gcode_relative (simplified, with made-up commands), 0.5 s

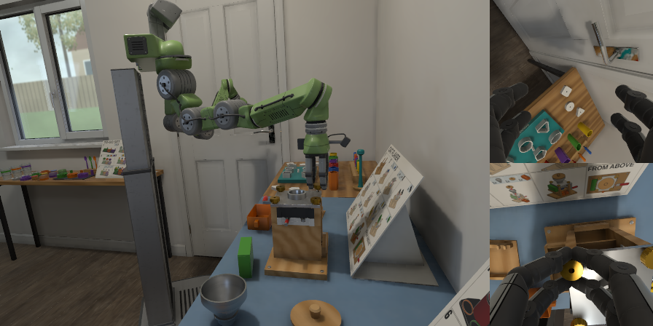R 435 -647 202, 0 0 -100, -56 -83 0, 0, tips 19 -5 147, 18 7 147, -18 6 146, -18 -6 146. L 513 429 328, 52 28 -81, 72 38 59, 98, tips 19 57 147, 18 -57 147, -18 -57 147, -18 57 147. Base. Camera 49 -1425 466, 21 95 -21, 97 -24 -8

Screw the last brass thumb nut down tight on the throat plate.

T1 G91 G1 X-0.3 Y0.1 Z-5.2 A-0.1 B-0.2 C0.0 S0.4
T1 M100 (index) 0.0 -0.3 0.0
T2 G91 G1 X-0.1 Y0.4 Z-0.1 A0.0 B0.0 C0.0 S98.0
